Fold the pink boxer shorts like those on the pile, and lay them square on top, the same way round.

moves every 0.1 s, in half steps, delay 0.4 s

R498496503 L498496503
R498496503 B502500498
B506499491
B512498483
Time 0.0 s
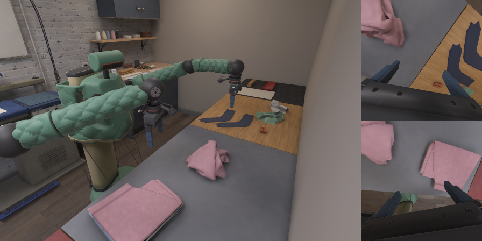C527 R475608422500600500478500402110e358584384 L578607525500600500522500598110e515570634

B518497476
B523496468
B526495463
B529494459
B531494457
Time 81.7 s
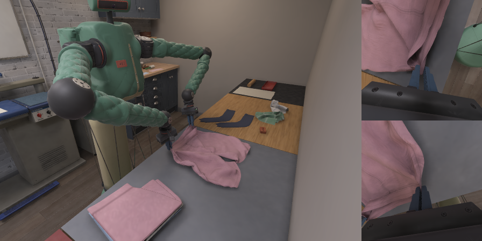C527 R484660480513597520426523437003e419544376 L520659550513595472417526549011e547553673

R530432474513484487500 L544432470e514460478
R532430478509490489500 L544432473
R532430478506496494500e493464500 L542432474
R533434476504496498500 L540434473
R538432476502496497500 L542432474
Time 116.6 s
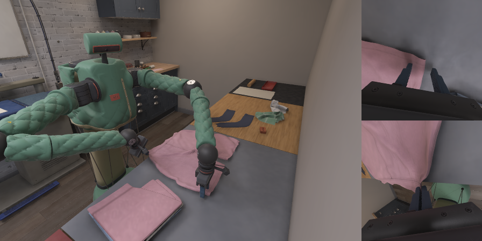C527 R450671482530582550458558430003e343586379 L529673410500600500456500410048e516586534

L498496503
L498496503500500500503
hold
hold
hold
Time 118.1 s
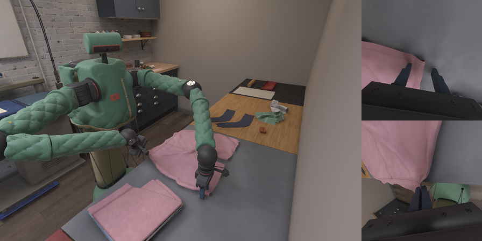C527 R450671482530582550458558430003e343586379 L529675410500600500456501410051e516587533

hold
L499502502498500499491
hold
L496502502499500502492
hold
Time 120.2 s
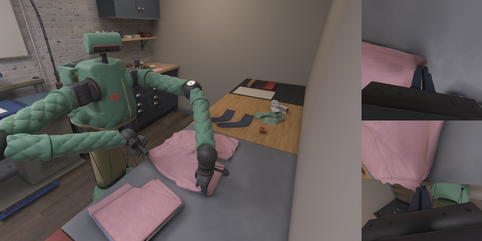C527 R450671482530582550458558430003e343586379 L529675410501600500456500410004e516587534

hold
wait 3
R500492504497500501500 L500494504499500502500
R500484504496500502500 L501482505
R501476505492500505500 L503466507499502502500
R502468508490500505500 L501450510496502502500
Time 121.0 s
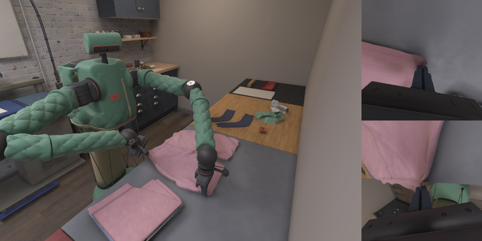C527 R450671482530582550458558430003e343586379 L529675410501600500456500410003e516587533

R503460514486500508500 L505436515495502504500
R506456518485500510500 L512426523495502504500
R510454522485500510500e563458508 L518424532495502504500
R514456527485500510500e570454508 L519428538493502503500
R516456531485500510500e579454513 L524430545493502503500
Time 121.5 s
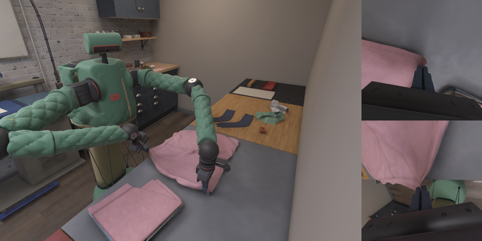C527 R451666483527586544456552426003e346583379 L529668412499600498456498410003e518584536

R517460534485500510500 L525436551493502503500
R518466536485500510500 L528442554495502504500
R521466539486500508500 L531444556494504506500
R522468541486500508500 L532450559492504505500
R523472542488500509500e588460532 L533454562493502503500
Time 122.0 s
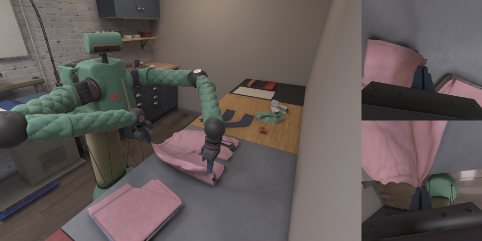C527 R454654489519593531452537420003e363570381 L535649421496600493454492412003e526573549

R524476545489500507500e584462535 L533460565493502503500
R524476545487500506500 L535462566492502505500
R524480545486500508500 L537466567492502505500
R526482546488500509500 L539470571493502503500
R525486548489500507500e582474550 L538476572493502503500
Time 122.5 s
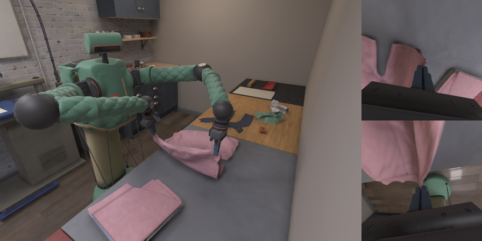C527 R461646500511598519450522416003e387558388 L544636437492599487452485414003e534567568

R525488548487500506500e580474553 L537480570493502503500
R525490548487500506500e579480555 L537484570492502505500e512512557
R526492549489500507500e576486556 L536488571494502506500
R525496548489500507500e574490559 L539492571493502503500
R525498548489498507500e571494560 L539498571493502503500
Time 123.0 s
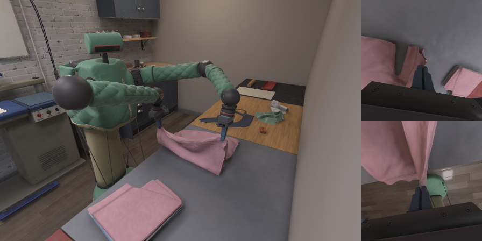C527 R468642512504600507449508415003e410547401 L555628455489597480451477416003e541566589

R526500546489500507500e569496563 L539500571492502505500
R526502546487500506500 L536502571492502505500
R524504545487500506500 L536508568492502505500
R524506545489500507500 L537512567492502505500
R523510542489500507500 L533518565493502503500
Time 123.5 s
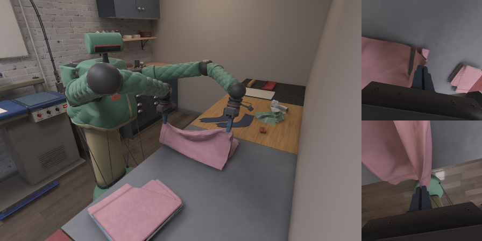C527 R475641525497600495449495414003e430541418 L566627474484595474450470418003e544568610

R523514542487500506500 L534520563492502502500
R523518542486500508500e559512573 L533526565491502504500
R522520541486500508500e553516570 L533532562490502505500
R520522540486500508500e551520571 L532536559491502504500
R518526536486500508500e549524570 L529542555491502504500
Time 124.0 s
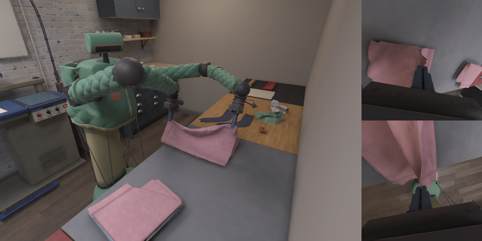C527 R483644537490598483450481416003e447539436 L576631493480593468450462422003e545574629

R518528532486500508500e546528568 L527544552491502504500
R516532531486500508500e544534569 L526552549490502505500
R515534530486500508500e541536567 L522556544490502505500
R513536524485500510500e539538566 L519560538488502504500
R509540520485500510500e536540564 L514566532488502504500
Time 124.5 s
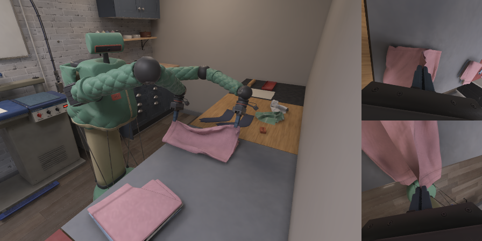C527 R490651548482594470452465420003e461541456 L586642510476588460450453427003e543584644

R505540515486500508500 L508564521490502505500
R504534509487500506500 L506554513491500504500
R502528504490500505500 L502544508492500502500
R497520501492500505500 L498534503495500501500
R497512501495500501500 L497522501
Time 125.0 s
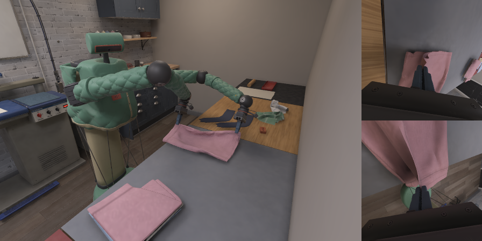C527 R494662555474587458455450426003e472549475 L592660520470582451452443434003e541595653

R497504501497498501500 L498508499
hold
R498498499500500500500
L496496500499502502500
hold
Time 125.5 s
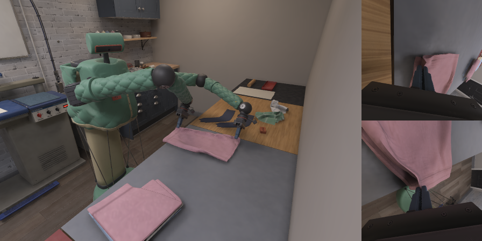C527 R495669557471582451458443430003e476554483 L593670522469579447453439437003e540603655

L498496499500500500500
hold
R496496500
L497496498
R495496497 L495494497
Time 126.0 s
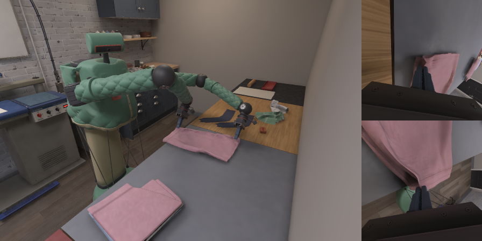C527 R495669557471582451458443430003e476555483 L593670522467578447453438437003e540604655

hold
hold
hold
R497498501497500501500 L499496502495500501500
R498502503493500503500 L500498504491500504500
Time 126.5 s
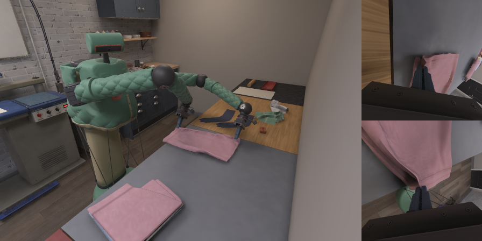C527 R494669556471582451458443430003e476554483 L593670522468579447453438437003e540604654

R501506505489500507500 L504500509486500508500
R503508507488500509500 L504500512482500510500e497528498
R501508505490500505500 L504498512483500508500e497528498
R499504502492500502519 L503496507488500504519
R496500500496500502500
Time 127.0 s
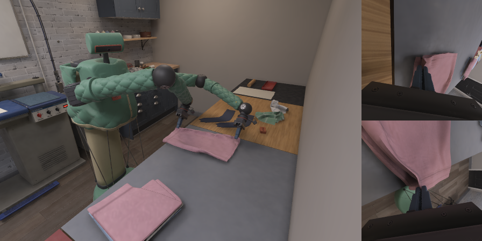C527 R494669557469580448459440432003e476555485 L593670522466575444454434440003e540605656

hold
hold
hold
L497496501
hold
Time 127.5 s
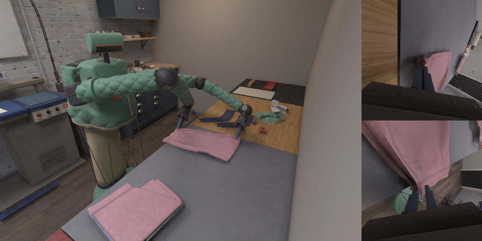C527 R495671558466574442462433436017e478558491 L594671524462567436458426448003e538609658

hold
R497496501 L497494501
R501488505 L501488505
R506478513 L507480516
R512468523 L512468526
R516458531 L517460534
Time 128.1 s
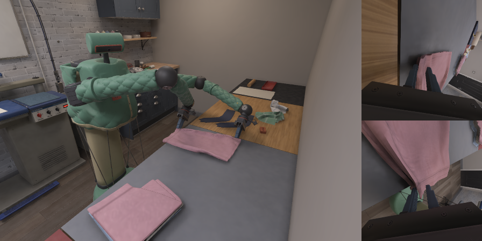C527 R495671558465574442462433436022e478558492 L594671525462567436458426448022e538609658

R518448539e503490534 L522452541
R522444541e502488539 L524450545
R519450535e503492534 L522454541
R513462524 L515464530
R506478513 L508478514
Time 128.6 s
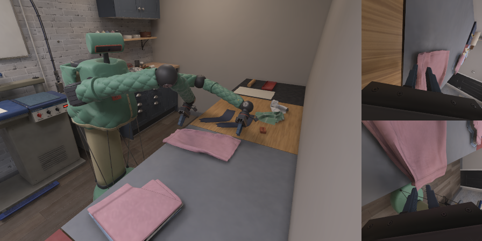C527 R498665563465574443462433436022e478556495 L598665530462567436458426448022e537607662

hold
L497496498
hold
hold
hold
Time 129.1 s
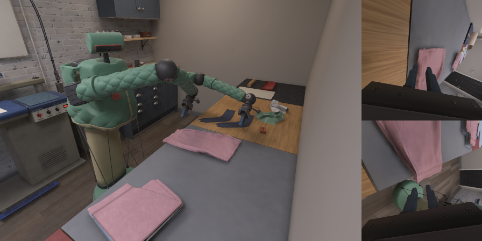C527 R503654571465574443462433436022e478551501 L603655539462567436458426448022e536603666

hold
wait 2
B497501500
B490505500
B480510500
B469514499
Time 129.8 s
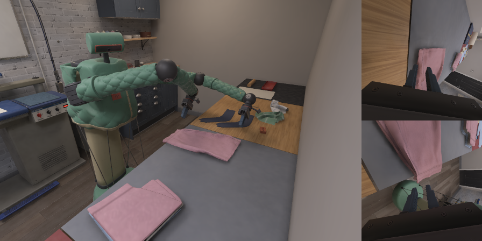C527 R503654571465574442462433436022e478551501 L603655539462567436458426448022e536603666

B459519499
B450524498
B445527497
B442527500
B443526502
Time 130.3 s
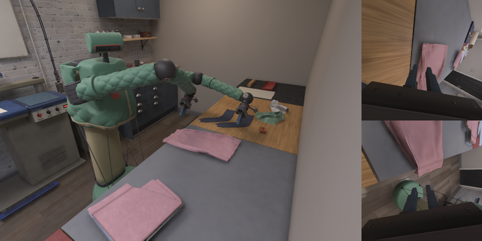C527 R498654578465574442462433436022e473550509 L599656547462567436458426447022e531603675

B443525502
B447524501
B452522501
R499498497 B458519501
B467514500
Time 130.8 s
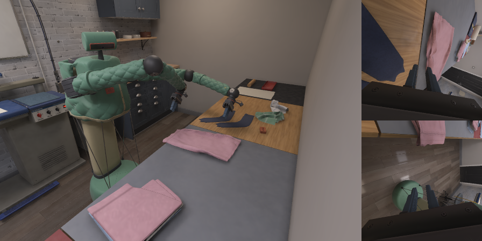C527 R479654605465574442462433436022e454551535 L579655574462567436458426448022e513603700

B477510500
B489505500
hold
hold
hold
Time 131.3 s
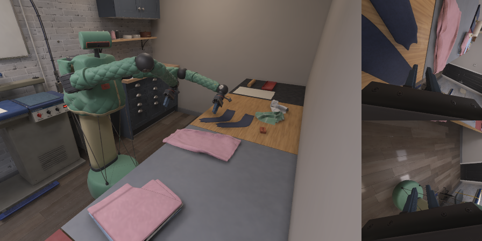C527 R464654628465574442462433436022e439551557 L564655596462567436458426448022e498603722

hold
R493494500 L492490505
R493496489503502495500 L488492500499502495500
R492500471505502491503 L485490498500504488504
R488502451508504484500 L476486497501506479500
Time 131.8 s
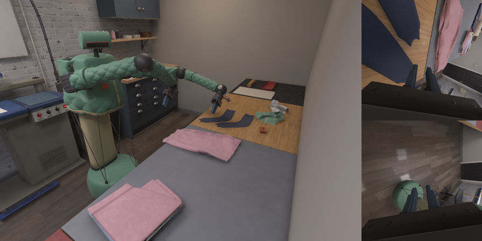C527 R463654629465574443462433436022e437551560 L563656597462567436458426447022e496603724

R484502434511506478506 L468480499501508472506
R482500426514506473500 L460476501500510469500
R480500425515508472500e468476410 L458478500501510468503
R481502423515508472500e464478410 L458482500500510465500
R483502424515508472505e460482408 L459482498500510465500
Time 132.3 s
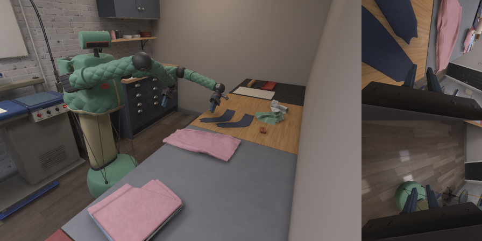C527 R461655624470578446456438435026e435548552 L560654598466570437450430449026e495601728

R486502426515508472500e456486410 L459484498499510467500
R487502429515506472500e454490414 L460486497499510467505
R488504432515506472500e453494415 L460490497500510465500
R488502434515508472505e451496419 L459488494500512465503
R489502437514508473500e452502421 L459490494499512467500
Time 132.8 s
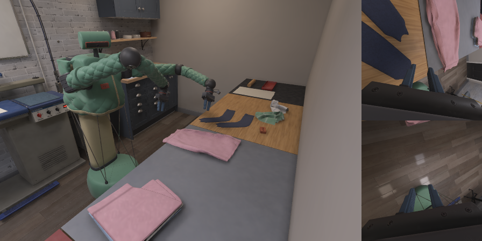C527 R457656603489590459438461432033e424539525 L549649598485578439426450455031e491597738

R493502439515508472503e448508419 L458492493500510465503
R493502442515508472500e447512421 L458494493500510465500
R495502443515508472504e446518423 L458496493500510465504
R496504446515506472500 L456498492499510467500
R494506445515506472504 L454500491500512465504
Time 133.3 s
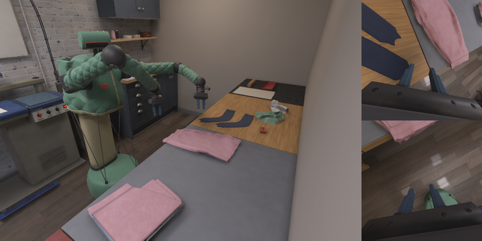C527 R454657584511595472427489433038e410534502 L539647597504580440410477463039e487594746

R494508445515508472500 L454504491500512465500
R495508443515508472504 L452506490500510465503
R495510447515508472500 L451510491499510467500
R496512449513508471504e437564431 L450510490499510467504
R498514450513508471500e433574433 L451512489500510465500e501518494
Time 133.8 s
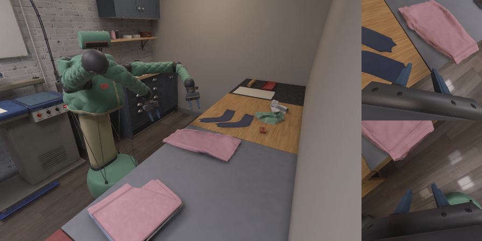C527 R453659569535592484424519438049e393539481 L527647595524575438404508473050e484594751

R499512452515506472504e422596429 L453512485500510465504
R498514454515506472500e416604430 L454516484500510465500
R500514458514508473504e420606442 L457514483501510468504
R501510472510506480500e443584463 L469508490499508478500
R498504487505502489500e472550485 L484504495498504487500
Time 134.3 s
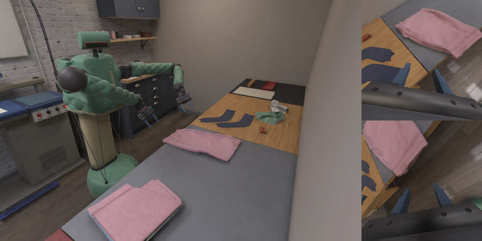C527 R453662554558581493428547449057e374555460 L515650592541564435410540482057e482598752

R500500496502502492500e485530491 L490502497498502492500
R501500494502502492500 L490502497500502493500
R500500493504502493500e478540489 L488502493500502493500e505522489
R499502495504500493500e471558487 L484500488500504493500e497550489
R499502495504500493500e468566487 L484500488501504491500e490572494
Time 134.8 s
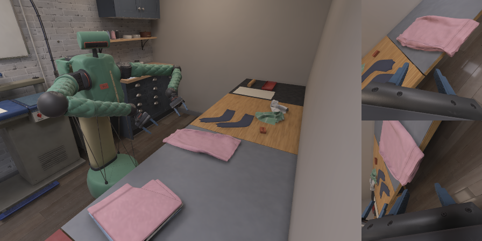C527 R453666545573569497437565458065e356577447 L506653589550552431421560488065e483604751

R498500492504502493500e466566491 L489502495501502491500e483578497
R498500492501502494503e465564493 L493502500500502493504e480572502
R502500504501500494500e469582497 L490500497500502493500e482572496
R506498518504498493500e470608503 L488498488500502493500e484574488
R506498518506498494500e466616510 L488498486499504495500e482574484
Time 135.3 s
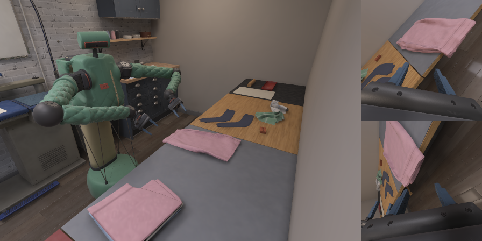C527 R453667544577564499441571461065e348590444 L503655586552549430425566490065e482613750

R503498507504500493500e458614514 L488498488499504495500e478574486
R500498496e452612518 L491500495499502495500e474574489
R497500486500502496500e445606521 L497500501499500495500e470572491
R494504475500504496500e439602524 L499502506500498496500e465572493
R495502481500504496500e446600531 L497502505500498496500e465572488
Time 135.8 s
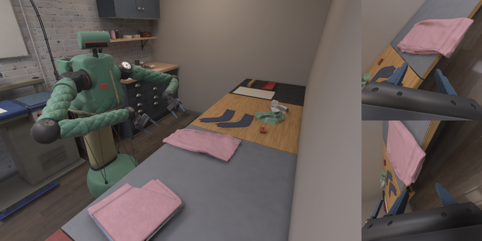C527 R455667546580560501444574463068e339614444 L501655585553546429429570492069e476632750

R503498502501500494500e466604540 L492500493499502495500e468572480
R508494517502498492500e477606549 L491498488500502493500e469572474
R507494511502498492500e476604555 L492498490500502493500e467570473
R502496501501500494500e468604560 L491500495e462570474
R496500491502502497500e462602566 L494502499500500496500e458570477
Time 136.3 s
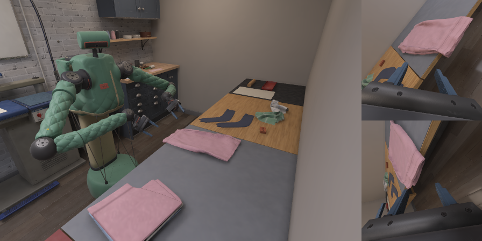C527 R455668542582558500446576465068e325642450 L500656585554544428432573492069e467650749

R494504480502506497500e456594569 L498500503500500496500e455566477
R494508480500506496500e455600582 L498504503499500495500e448570473
R502498497502502492500e469618612 L491502495498502492500e438584460
R507496504503500490500e476636647 L490502489499502490500e427596444
R502504492503504490500e471632670 L492504493502500489500e418596438
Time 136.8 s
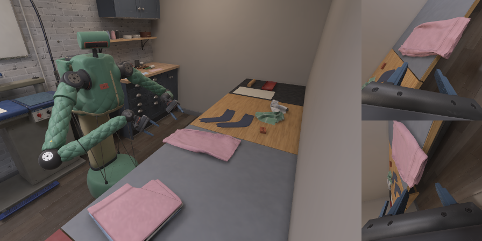C527 R456667543584554502450580467068e316669465 L498657583555541427435576494069e457669744

R496510484504506493500e473604657 L493506496502500489500e415588439
R497506489504506493500e483566612 L491504492499502490500e421574440
R501502494503504490500e491544584 L490504489499502490500e424568440
R504502493503504490500e493536573 L491506492500502488500e423562439
R507506492506504487500e488534577 L487510487500504484500e398570421
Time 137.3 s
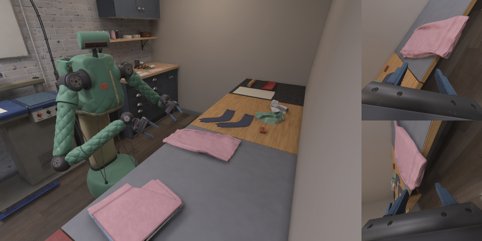C527 R456669540587549501454583470068e306701498 L497658582557537426441580495069e438691733

R510506492509506482500e480528575 L482516480499506478500e382570414
R509508489512506477500e476524567 L476522474499508474500e385556423
R512510488514506473500e475522569 L474528470500508469500e401538447
R514514488515508472500e479524588 L471534466500508465500e417524468
R514514488513508471500e488524600 L471536466499510464500e431516479
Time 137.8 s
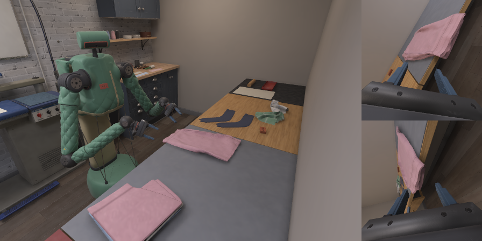C527 R457671537591542500460588476068e301714523 L495661580558530424450587496069e415710717

R513514489512508472500e494520599 L472538464499510467500e442512484
R511514490513508475500e498514588 L474536466500510469500e458506488
R509512489512508477500e502510574 L477534469499510471500e473504495
R507508492509506482500e504506551 L483528478499506478500e487502502
R503504495507504488500e505504531 L489516487501504487500e501500503
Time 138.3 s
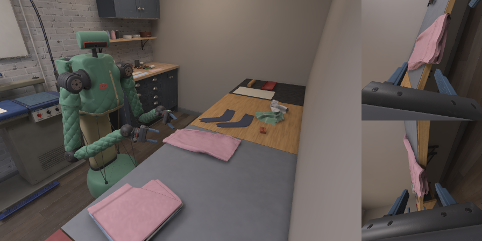C527 R461675534598518498482598490068e295720545 L488670571558513419477597499069e388720704

L494502494e506498501
L497498498
R499498502
hold
hold
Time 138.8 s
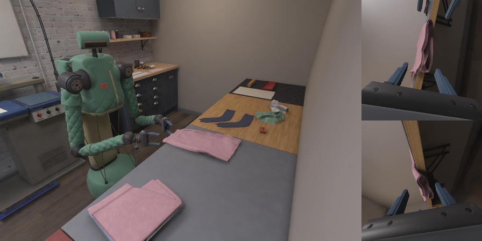C527 R463678531600500493500600500068e294723562 L483678564554500416500600500069e381721703

hold
R501498503 L501498503
R502498504 L501500503
hold
hold
hold
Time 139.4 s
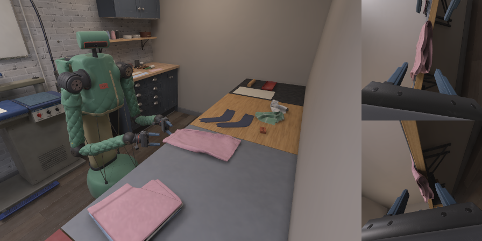C527 R463678532600500493500600500068e294723563 L483678564553500415500600500069e381721704

R505500496498500499507e512502500 L502498492498500499506
R513502494498500499512e520502505 L508500484498500499511e501506472
R516502493e524502507 L510502480e495508462
R516502493500500500517e525502506 L507502481500500500505e494506464
R514502492e522502499 L507502481e497506466
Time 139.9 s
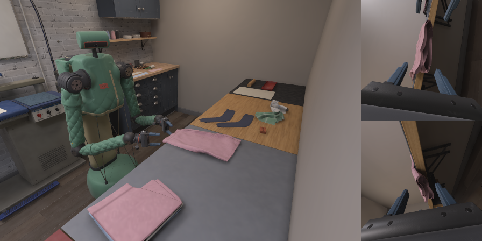C527 R464678532600500493500600500068e295723563 L483679564553500415500600500069e381721704

R517502492e521500492 L510502480e499504464
R522500487e525500485 L516500482e502504462
R527498483e532500482 L525496482e505504454
R528498482e533500480 L529498483e506504452
R529496483e534498479 L529498483
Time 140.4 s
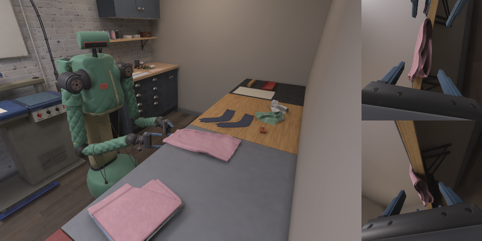C527 R469680530600500493500600499085e300724564 L486680558553499415500600499085e380722696

R529496483e534498479 L529496483
R525496485500498500491e530498481 L525494485500500500491
R511492493e520498491 L511492493
R496490502500500500482e506500501 L497488501500500500482
R489486507e501500505 L489486507
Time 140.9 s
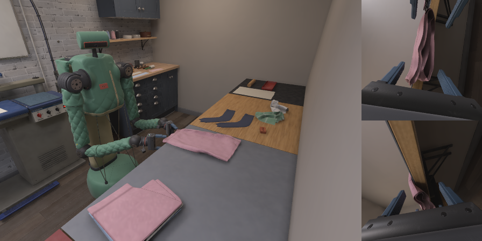C527 R477680525600500493500600500085e307723560 L493680553553499415500600499085e381723686

R490486505500500500490e501500505 L489488507500500500490
R492486505e502500504 L492488505
R492486505500500500490e503500502 L493486503500500500490
R493486503e503500502 L493484503
R495486504500500500488e506500501 L493486503500500500488
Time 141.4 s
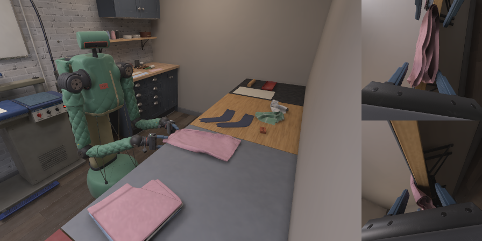C527 R478678524600500494500600500059e310723559 L495678552553499415500600500058e384723683

R496488502 L496488502
R497490501500500500488 L499490502500500500488
R499490502 L500490500
R499490502 L497490501
L497492501
